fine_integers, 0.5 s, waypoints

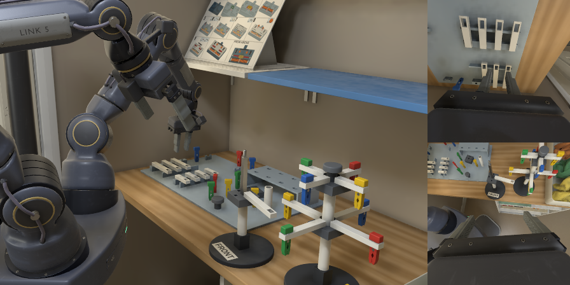R 308 -134 405, 38 41 -83, 73 -68 0, 110. L 276 588 128, -13 17 -98, -80 -60 0, 30. Base. Camera 405 -973 597, -1 96 -28, 100 1 2
30761,-13366,40507,-25720,-11126,-7751,11000,27590,58784,12828,-27101,13607,2909,3008,0,0,0

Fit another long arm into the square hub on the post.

30753,-13306,40512,-25731,-11127,-7750,11000,21328,68335,8361,-27069,13575,2923,3009,10,-10,-1
